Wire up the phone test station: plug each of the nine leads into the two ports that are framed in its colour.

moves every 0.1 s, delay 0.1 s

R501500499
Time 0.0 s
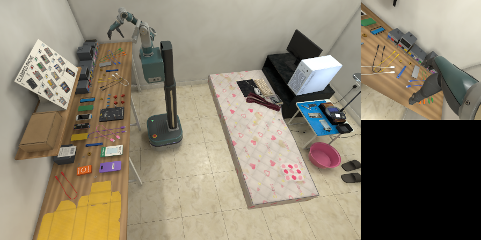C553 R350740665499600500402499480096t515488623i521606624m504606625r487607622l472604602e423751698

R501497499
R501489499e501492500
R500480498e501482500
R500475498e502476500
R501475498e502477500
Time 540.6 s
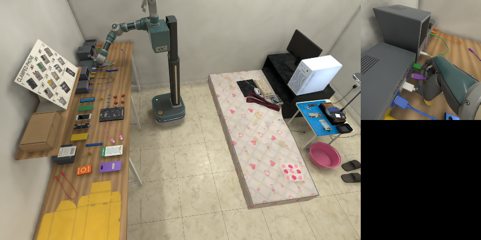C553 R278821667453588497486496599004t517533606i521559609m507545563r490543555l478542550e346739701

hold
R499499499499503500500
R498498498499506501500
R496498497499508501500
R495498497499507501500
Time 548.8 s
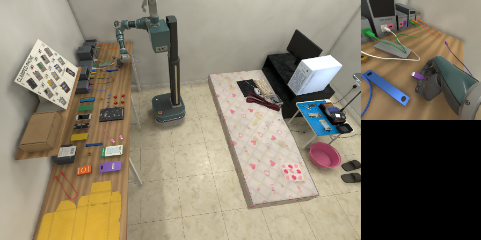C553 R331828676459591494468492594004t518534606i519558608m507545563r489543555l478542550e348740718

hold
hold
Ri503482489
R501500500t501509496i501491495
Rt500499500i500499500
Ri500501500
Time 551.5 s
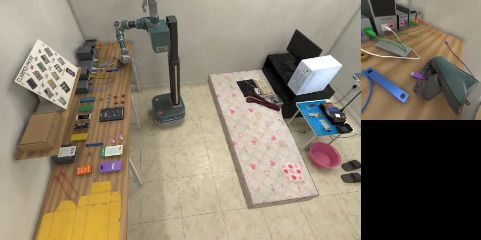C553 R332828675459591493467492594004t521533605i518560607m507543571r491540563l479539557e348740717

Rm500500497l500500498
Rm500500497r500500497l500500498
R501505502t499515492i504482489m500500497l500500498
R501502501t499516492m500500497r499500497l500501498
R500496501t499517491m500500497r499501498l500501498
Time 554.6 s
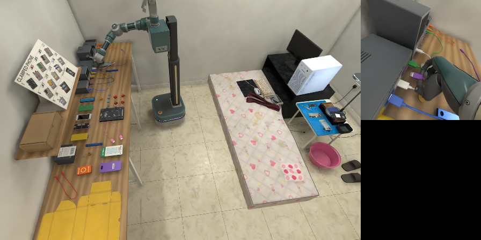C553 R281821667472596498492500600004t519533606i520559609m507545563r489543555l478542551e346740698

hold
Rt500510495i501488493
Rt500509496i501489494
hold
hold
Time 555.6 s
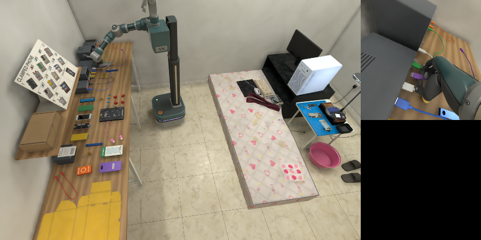C553 R280821667474597496494502600004t518533606i519558609m507545563r489543555l478542551e346740697

Rt500509496i501489494
Rt500511495i500487493m500500501
R499500499t501510495i500488493
R498499498t501509496i503489494
R497498498i502489494
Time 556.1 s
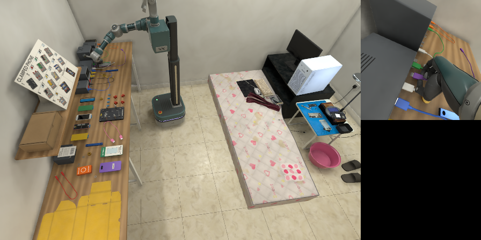C553 R279821667474597496494502600004t518533606i519558609m507545563r489543555l478542551e346740697

R495499499500501500500t501511494i501487492
R496499499500502500500t500509496i500489494
R497499499500503500500
Rt501511495i501487493
Rt503513493i503485491
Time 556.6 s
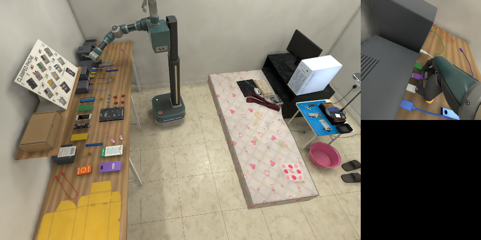C553 R277820667475597497497502600004t516533606i518559609m507545563r489543555l478542551e347741693

Rt504515492i503483490
Rt503517490i502482488
Rt504519489i503480487
Ri504480487
hold
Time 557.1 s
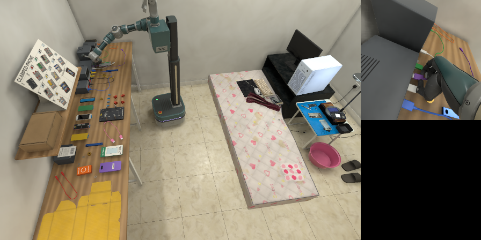C553 R277820667475597497497502600004t515533606i518558609m507545563r489543555l478542551e347742693

hold
hold
R501500500500499500500t505520488
R504500501
R506500501501498500500
R507499501501498500500
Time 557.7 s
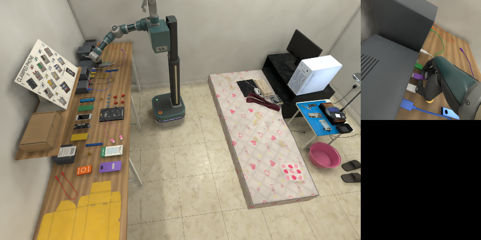C553 R278821667475597497495502600004t518533606i519558609m507545563r489543555l478542551e346741695

Rt502517491i503483490m500500499
Rt502512494i502487493l500500499
R502499500t502510495i502489494
hold
Rt501510495l501500501
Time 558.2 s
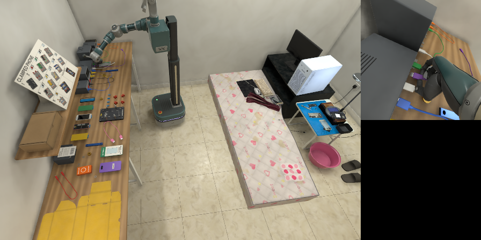C553 R279821667475597497494501600004t518533607i520558609m507545562r489543555l478542550e346740696

hold
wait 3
R506497500
R512495501501499500500
R524490503503499501500
R536487505504498502500
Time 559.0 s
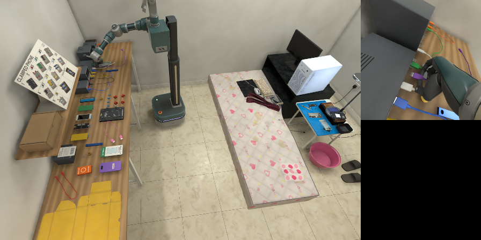C553 R282819668475597498494501600004t518533607i520558609m507545562r489544555l478542551e346738700

R549485507504495504500
R557485509503493505500t501512494i501487493m500500501
R563492510503492506500t502514493i502485491
R564502511502492506500t502516491i503484489
R563512511502492506500t502518489i504482488
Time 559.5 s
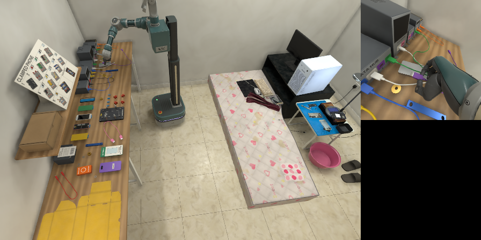C553 R308814672466594500483494598004t518533607i518558609m507545563r489544555l478542551e347732716

R558519511501493505500t502520488i504481487e503511510
R546523509501494504500i505480487e502515502
R532523506e501515497
R517520502500498501500t502519489i504482488e501514496
R507516500t501515492i503485491m500500499
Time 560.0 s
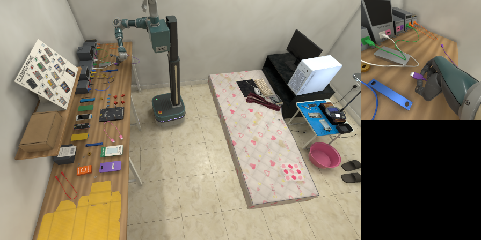C553 R331824676459591497474491596004t518533606i518558609m507545563r489544555l478542551e348738718

R502510499t501510495i502489494l500500499
R501505499
R500501499
Rl501500501
hold
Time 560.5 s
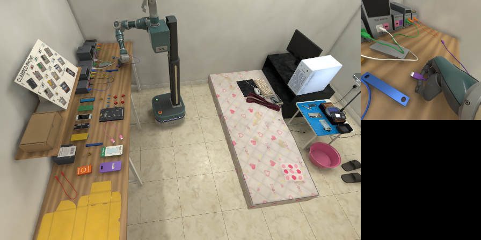C553 R331827676459591497473492596004t518533607i518558609m507545562r489544555l478542550e348740717

hold
Rt500505497i501494497
Rt500501500i500499500l500500499
Rt500499500i500501500
Rt500498500i500501499
Rt500497500i500501499
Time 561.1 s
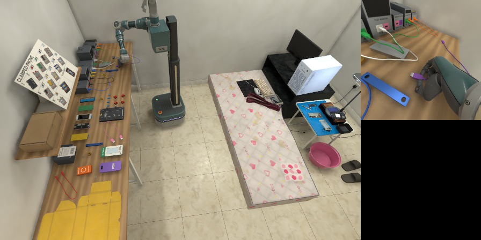C553 R331827676459591497473492596006t518532607i518560610m507545562r489544555l478542550e348740717

Rt500497499i500502499
Rt500496500i500503499
Rt500498500i500504500m500499502r500499502l500499501
Rt500501500m500499506r500499504l500499503
Ri500501500m500500507r501498507l501498506
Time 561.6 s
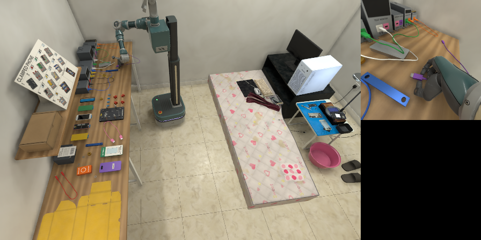C553 R331827676459591497473492596012t518528607i518564608m507545563r489543556l477541550e348740717

Ri500499499m500500506r500499504l501499504
Rt499501500m499500506r501497504l501499505
Rr500498504l501499504
R502500499500500502500m500499504l501499504
R504499499499500505500m500500502
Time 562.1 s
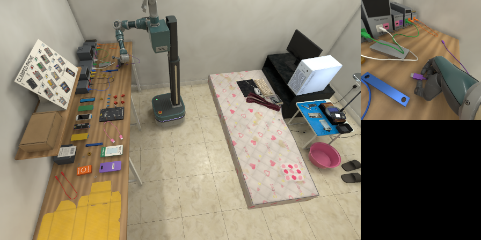C553 R331827676459591497473492596010t517530606i518564608m506544573r490539564l479539558e348740717

R504499499498500506500t500505500i500495500m500500501r500501502
Rr500501501
Ri500495500
Rt500500499i500498499
Rt501505496i502493495m500500498r500500498l500501498
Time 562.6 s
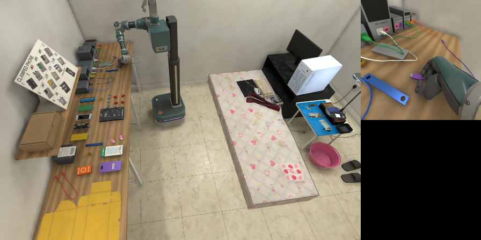C553 R332827675454589495474492596005t517533607i518561609m506544574r490540566l479539560e348741717

Rt501511494i502488493m500500497r500500497l501500497
Rt502513493i503488493m500500497l501500497
Rt502514494i503487494m500500497r500500497l501500497
Rm500500497r500500497
Rt501514493m500500497l500500498
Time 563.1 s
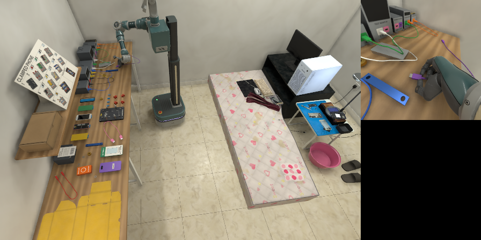C553 R332827675454589495474492596004t518533606i522559608m506544570r490540562l479539556e348741717

Ri498487492m500500497r500500497l500500498
hold
Rt502513493m500500497r500501497l500501498
hold
Rm500500497l500501498
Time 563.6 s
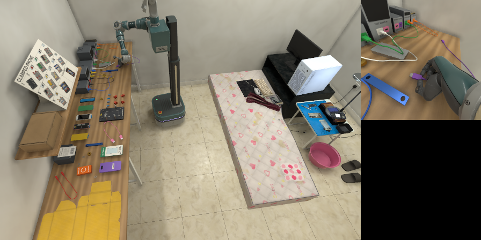C553 R332827675454589495474492596004t518533607i518560608m506544566r490540558l479540553e348741717

Rt502514492m500501498r499501499
hold
R501498500t502518490i503484490m500501499l500501499
R501496500t502519489i504483489r500501499
R501492499501500500500t502520488i503482488
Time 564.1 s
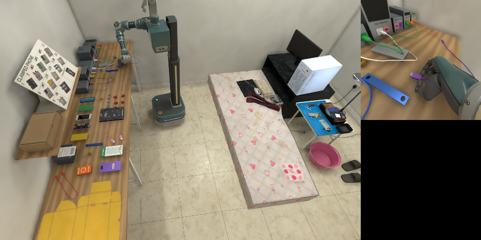C553 R332826676454589495474492596004t518533607i519560608m506545563r490542557l478541551e348741717

R499485499r500501499
R493478497501501500500
R481474495500502500500
R469476492500504500500
R455482490500505501500
